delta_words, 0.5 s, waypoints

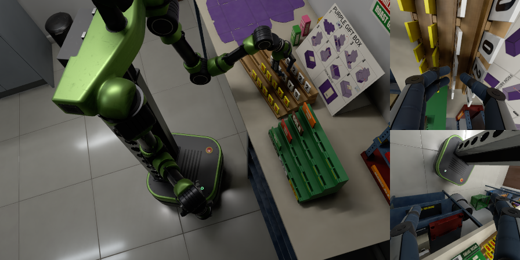R -162 1285 313, -8 87 49, -37 -48 79, 126, tips 0 -75 146, 12 74 147, -12 74 147. L 237 1215 878, 18 96 -23, 92 -8 39, 18, tips 0 18 145, 12 -17 146, -12 -17 147. Base. Camera 2210, -13 89 44, 99 15 0

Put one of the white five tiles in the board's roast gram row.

R right 0 tipaway 0m500500500 L right 1 down 25 tipaway 0 close 1t500499500i500500500m500500500 B500500500
